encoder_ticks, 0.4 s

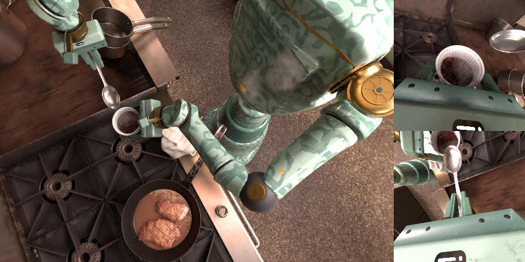R joints 108 36 -101 80 140 -104 -6, 522 -202 1299, 2 10 -99, 99 -14 1, 10. L joints 75 17 -101 97 23 -59 113, 535 -63 1158, 76 -46 -46, -42 -89 20, 88. Torso joints 539. Camera 451 241 1907, -13 -22 -97, -87 48 1
3277,2452,894,2957,3640,865,1978,10,2899,2243,899,3157,2311,1371,3336,88,539

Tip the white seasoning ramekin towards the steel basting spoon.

3263,2404,897,2923,3630,860,1963,0,2939,2161,871,3090,2432,1296,3252,76,539
